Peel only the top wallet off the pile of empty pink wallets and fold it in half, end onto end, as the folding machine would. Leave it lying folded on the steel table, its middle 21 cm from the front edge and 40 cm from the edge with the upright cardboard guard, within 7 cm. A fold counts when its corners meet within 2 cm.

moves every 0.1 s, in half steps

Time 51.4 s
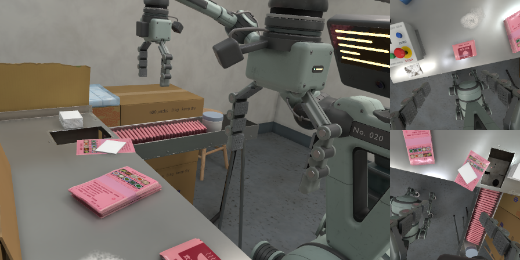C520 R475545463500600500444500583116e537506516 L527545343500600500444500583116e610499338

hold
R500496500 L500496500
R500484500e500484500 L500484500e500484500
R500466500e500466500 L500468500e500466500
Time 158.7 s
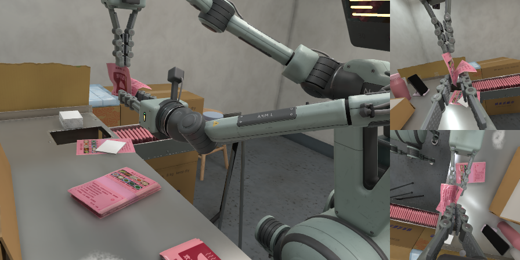C520 R461527431500600500419500441002e515498488 L467546423438498579579500562027e578518343

L498500501500500500530
hold
L500500500
hold
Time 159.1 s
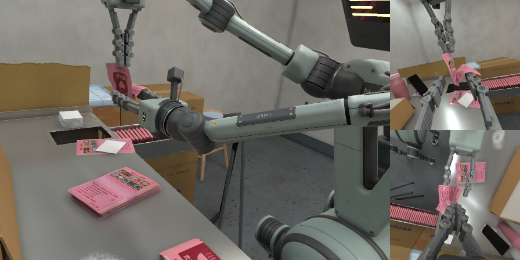C520 R461527431500600500419500441002e515498488 L467546424438498579579500562050e578519343

L503494500500500500519
L507480502
L506468501
L500466497
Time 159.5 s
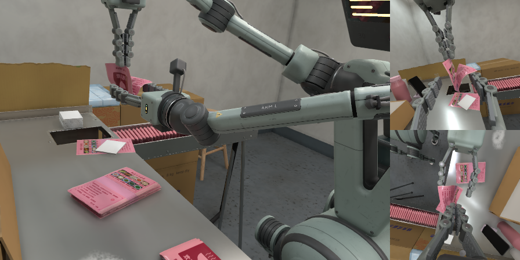C520 R461527431500600500419500441002e515498488 L468541424438498579579500562069e579516343

L498476497
L499488498
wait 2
L500500500500500500460
L500500500500500500460
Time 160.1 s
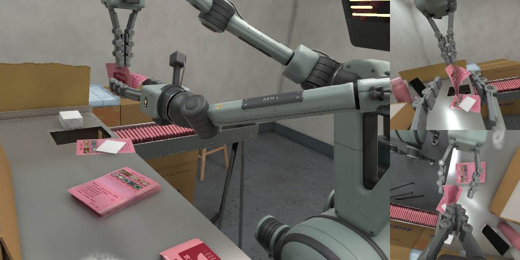C520 R461527431500600500419500441002e515498488 L468539423438498579579500562069e580514343

L500500500500500500460
hold
L500502500500500500460
L500500500500500500460
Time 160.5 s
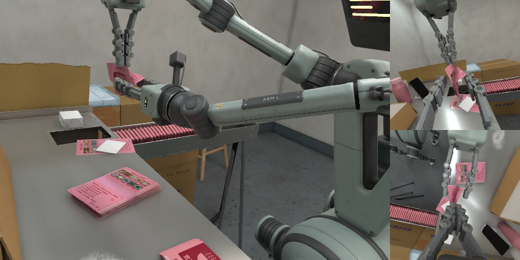C520 R461527431500600500419500441002e515498488 L468539423438498579579500562037e580514343

L500500500500500500463
hold
hold
hold
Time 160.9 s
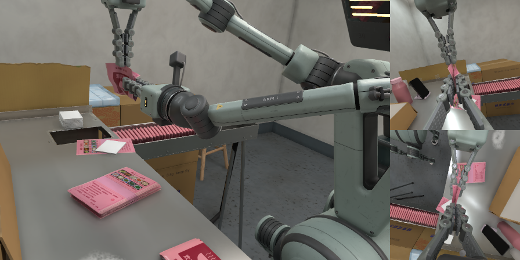C520 R461527431500600500419500441002e515498488 L468539423438498579579500562003e580514343

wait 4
L500500500500500500531
hold
hold
hold
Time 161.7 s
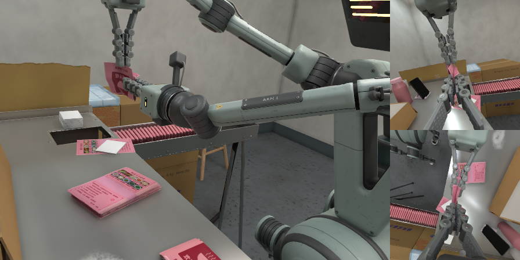C520 R461527431500600500419500441002e515498488 L467539423438498579579500562002e580514343

hold
hold
hold
hold
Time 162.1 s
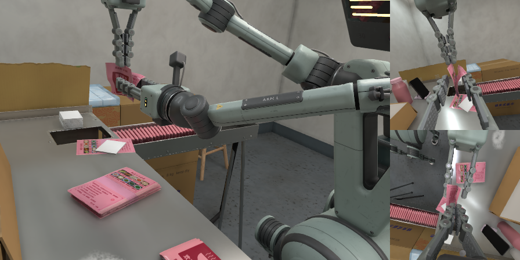C520 R461527431500600500419500441002e515498488 L467539423438498579579500562034e580514343

L495498506
L486492518
L481490527
L476488531e482496536
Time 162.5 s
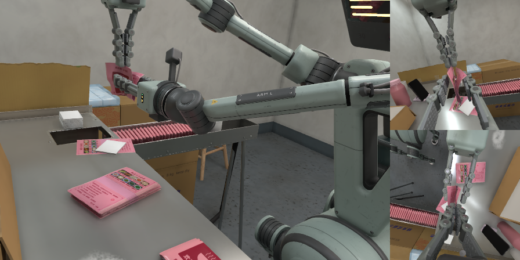C520 R461527431500600500419500441002e515498488 L465538427438498579579500562034e578514347

L476492531500500500494e482498539
L478494530e484502538
L478498527500498500486e486506534
L480498523
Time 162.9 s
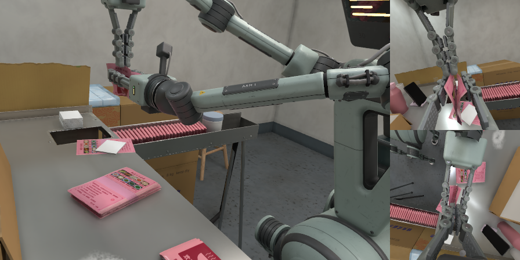C520 R461527431500600500419500441002e515498488 L460536433438499579579500562030e574514355

L483500518500500500490
L489500511500500500490
L495500506500500500490
L498500501500500500490
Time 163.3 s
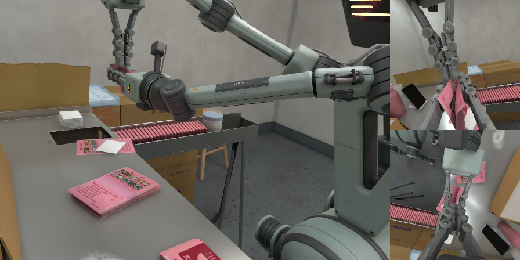C520 R461527431500600500419500441002e515498488 L457536436438498579579500562020e572515359

hold
hold
L500500500500500500495
L500500500500500500495
L500500500500500500495
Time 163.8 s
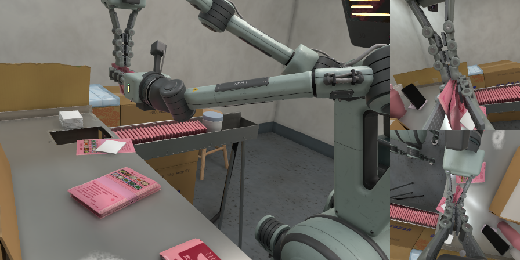C520 R461527431500600500419500441002e515498488 L457536436438499579579500562010e572515359

hold
hold
hold
hold
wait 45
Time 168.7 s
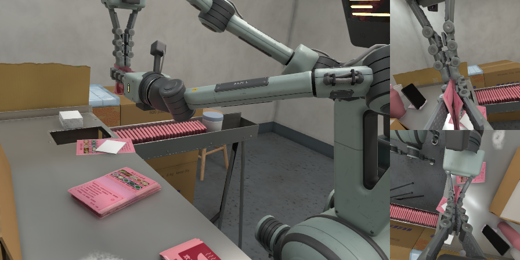C520 R461527431500600500419500441002e515498488 L457536436438499579579500562002e572515360

L500500500500498500521
hold
hold
hold
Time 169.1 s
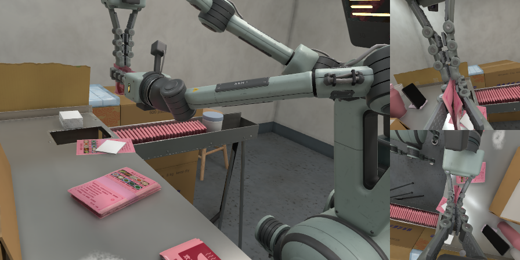C520 R461527431500600500419500441002e515498488 L457536436438499578578500562006e572515359

hold
hold
hold
hold
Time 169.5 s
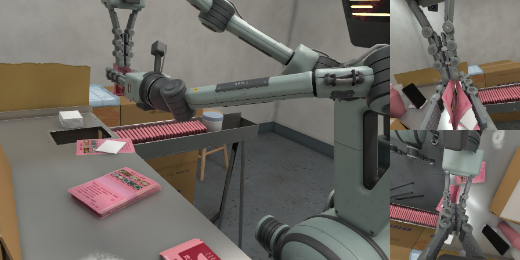C520 R461527431500600500419500441002e515498488 L457536436438499578578500562024e572515359

L511500484500500500506
L533498457
L548496438
L551496435e540480427
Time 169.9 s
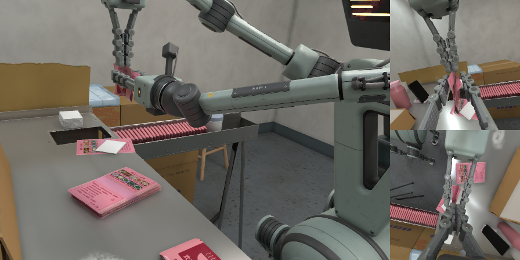C520 R461527431500600500419500441002e515498488 L465536426437499578578500563030e577513349

L539498452e531480451
L519500478
L505502496500502500500
hold
